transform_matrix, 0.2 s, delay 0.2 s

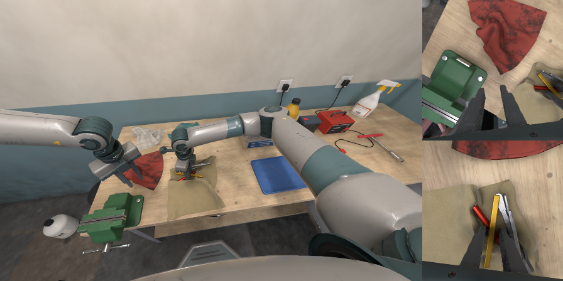R 496 53 928, 0 0 -100, 95 -30 0, 28. L 425 251 1061, 0 0 -100, 65 -76 0, 32. Base. Head -8 48. Camera 134 -9 1576, 66 -9 -75, -14 -99 0
right matrix: 0.298 0.955 -0.002 0.496 0.955 -0.298 0.004 0.053 0.003 -0.003 -1.000 0.928; gripper: 0.028
left matrix: 0.763 0.646 -0.003 0.425 0.646 -0.763 0.004 0.251 0.000 -0.005 -1.000 1.061; gripper: 0.032
base: 0.000 0.000 0.000
head: -0.140 0.839

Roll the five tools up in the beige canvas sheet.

right matrix: 0.298 0.955 -0.004 0.496 0.955 -0.298 0.003 0.053 0.001 -0.004 -1.000 0.929; gripper: 0.013
